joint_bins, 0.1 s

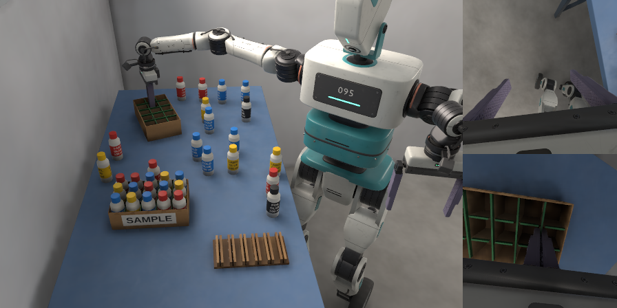R joints 72 99 -85 42 -79 83 -24, 172 -812 60, 0 0 -100, -54 -84 0, 2. L joints 143 64 -125 119 115 -92 74, 360 300 213, 0 0 -100, 42 -91 0, 128. Torso joints 365. Base. Camera 1226 332 919, -66 -46 -60, -57 82 0

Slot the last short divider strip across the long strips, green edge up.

128 128 128 128 128 128 128 34 128 128 128 128 128 128 128 255 128 128 128 128
